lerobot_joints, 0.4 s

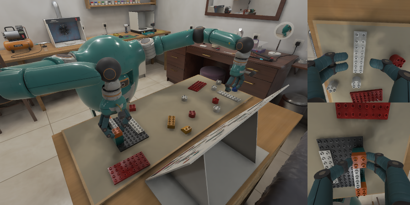R joints 117 72 -72 114 -77 95 -18, 460 -183 925, -1 -5 -100, -4 -100 5, 25, tips 0 -20 144, 12 22 146, -12 22 146. L joints 111 89 -81 78 -78 89 -77, 554 456 906, 1 0 -100, -2 -100 0, 41, tips 0 30 129, 12 -28 130, -12 -28 130. Torso joints 372. Base. Camera 886 -332 1334, -66 50 -56, 62 79 -2
{"right_j1.pos": 117.0, "right_j2.pos": 71.8, "right_j3.pos": -72.2, "right_j4.pos": 114.0, "right_j5.pos": -77.3, "right_j6.pos": 95.1, "right_j7.pos": -18.3, "right_grip.pos": 20, "right_thumb_x.pos": 0.0, "right_thumb_y.pos": -20.1, "right_thumb_z.pos": 144.3, "right_index_x.pos": 11.5, "right_index_y.pos": 22.0, "right_index_z.pos": 146.2, "right_middle_x.pos": -11.5, "right_middle_y.pos": 22.2, "right_middle_z.pos": 145.7, "left_j1.pos": 111.1, "left_j2.pos": 88.8, "left_j3.pos": -81.3, "left_j4.pos": 78.3, "left_j5.pos": -77.6, "left_j6.pos": 88.9, "left_j7.pos": -76.7, "left_grip.pos": 33, "left_thumb_x.pos": 0.0, "left_thumb_y.pos": 30.0, "left_thumb_z.pos": 129.3, "left_index_x.pos": 11.5, "left_index_y.pos": -28.4, "left_index_z.pos": 130.4, "left_middle_x.pos": -11.5, "left_middle_y.pos": -28.5, "left_middle_z.pos": 130.4, "t1.pos": 371.9, "forward.pos": 0.0, "left.pos": 0.0, "turn_left.pos": 0.0}

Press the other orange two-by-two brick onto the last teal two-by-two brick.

{"right_j1.pos": 117.4, "right_j2.pos": 71.7, "right_j3.pos": -71.9, "right_j4.pos": 113.7, "right_j5.pos": -76.4, "right_j6.pos": 95.9, "right_j7.pos": -18.3, "right_grip.pos": 25, "right_thumb_x.pos": 0.0, "right_thumb_y.pos": -24.0, "right_thumb_z.pos": 144.6, "right_index_x.pos": 11.5, "right_index_y.pos": 25.9, "right_index_z.pos": 146.4, "right_middle_x.pos": -11.5, "right_middle_y.pos": 26.1, "right_middle_z.pos": 145.9, "left_j1.pos": 106.6, "left_j2.pos": 88.6, "left_j3.pos": -81.9, "left_j4.pos": 80.3, "left_j5.pos": -78.2, "left_j6.pos": 83.5, "left_j7.pos": -75.7, "left_grip.pos": 20, "left_thumb_x.pos": 0.0, "left_thumb_y.pos": 22.7, "left_thumb_z.pos": 129.6, "left_index_x.pos": 11.5, "left_index_y.pos": -19.4, "left_index_z.pos": 130.6, "left_middle_x.pos": -11.5, "left_middle_y.pos": -19.5, "left_middle_z.pos": 130.6, "t1.pos": 371.7, "forward.pos": -0.1, "left.pos": 0.2, "turn_left.pos": 0.0}
